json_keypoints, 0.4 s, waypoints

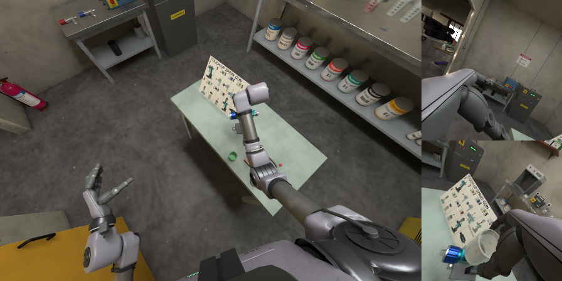R 596 -341 331, 1 -2 -100, 86 -51 1, 48, tips 15 3 124, 24 89 126, 5 43 74, -11 40 66, -27 38 59. L 383 286 452, 78 -52 -36, -61 -76 -22, 96, tips 15 12 123, 26 -105 124, 5 -106 125, -16 -106 122, -40 -102 103. Base. Head -18 69. Camera 213 -17 958, 34 -11 -93, -31 -95 0
{"right": {"points": [595.4, -338.8, 451.0, 566.8, -323.9, 330.5, 625.5, -358.5, 331.5], "thumb": [14.9, 3.1, 124.0], "index": [24.3, 89.1, 125.5], "middle": [5.0, 43.4, 74.1], "ring": [-11.3, 40.5, 65.7], "little": [-27.1, 37.6, 59.1]}, "left": {"points": [289.8, 348.4, 494.3, 347.8, 241.9, 439.0, 418.3, 330.5, 464.1], "thumb": [15.0, 12.0, 123.1], "index": [25.9, -105.4, 124.4], "middle": [5.0, -106.2, 125.3], "ring": [-16.1, -106.3, 121.7], "little": [-39.7, -102.0, 103.2]}, "base": [0.0, 0.0, 0.000], "head": [-0.313, 1.201]}

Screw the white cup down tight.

{"right": {"points": [598.7, -340.8, 451.7, 567.8, -351.0, 331.2, 633.4, -329.8, 332.3], "thumb": [14.3, 2.9, 123.9], "index": [24.3, 89.0, 125.6], "middle": [5.0, 43.4, 73.5], "ring": [-11.5, 40.6, 65.2], "little": [-27.1, 37.8, 59.5]}, "left": {"points": [290.2, 348.3, 494.1, 348.4, 241.8, 438.8, 418.8, 330.5, 463.9]}, "base": [0.0, 0.3, 0.001], "head": [-0.311, 1.200]}
